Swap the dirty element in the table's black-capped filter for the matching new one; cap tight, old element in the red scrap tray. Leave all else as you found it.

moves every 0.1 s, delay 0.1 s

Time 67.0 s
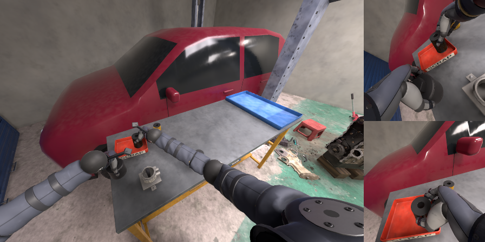C538 R433639380431572503502499600046t515517624i521580625m504578626r488571622l473573609e534613310 L421638332500600500546500411069t516494625i521411625m504410625r488416621l472415609e382593245

R499519498502500498500
R499516499t502539487i499475495m500485496
R499509500t500514498i500491499m500495499r500499500
R501505499t500499500i500501500m500501500r500501500l500501500
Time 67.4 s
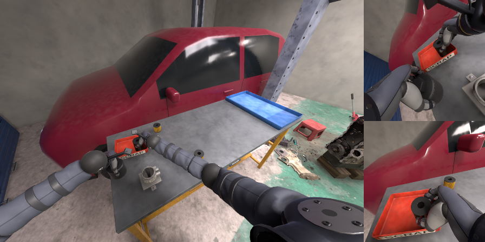C538 R432647379433574505502496600046t515517624i521580625m504578626r488571622l473573609e532615308 L421638332500600500546500411069t516494625i521411625m504410625r488416621l472415609e382593245

Rt499498500i500502500m500502500r500503500l500503500
Rt499497500i500503500m500503500r500504500l500504500
Rt499496499i500503500m500504500r500505500l500505500
Rt499486499i500511500m500511500r500515500l500514500
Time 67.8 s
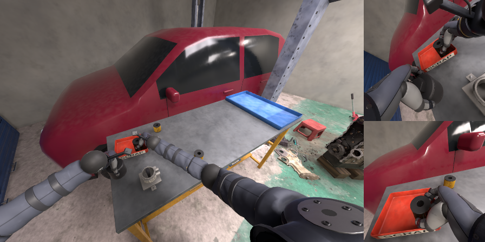C538 R432649379433574505502496600052t515514625i521583626m504581626r488573622l473575609e532615308 L421638332500600500546500411069t516494625i521411625m504410625r488416621l472415609e382593245

Rt500486500i500513500m500513500r500517500l500516498
Rt500490500i500508500m500508500
Rt500498500i500500499m500501499
Rt500501500i500496500
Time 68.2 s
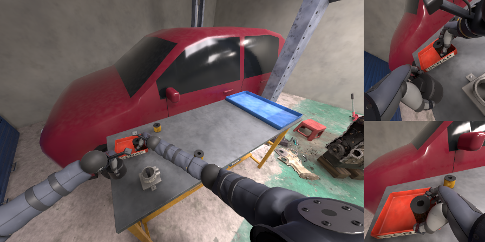C538 R432649379433574505502496600078t515501624i521595626m504593626r488590622l473590609e532615308 L421638332500600500546500411069t516494625i521411625m504410625r488416621l472415609e382593246

hold
hold
R506491500
R513482499
R520475498e523500507
